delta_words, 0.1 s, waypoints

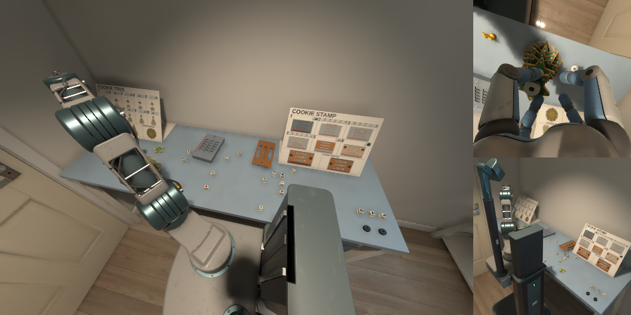R -513 489 472, 0 100 0, -76 0 65, 54, tips 0 -41 157, 32 0 156, 0 32 155, -38 0 157. Base. Head -78 50. Camera 703, 0 77 64, 100 0 0

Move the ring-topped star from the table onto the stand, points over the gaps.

R down 3 cw 1 close 15t500504499i500500500m500501500r507502498 B500500500
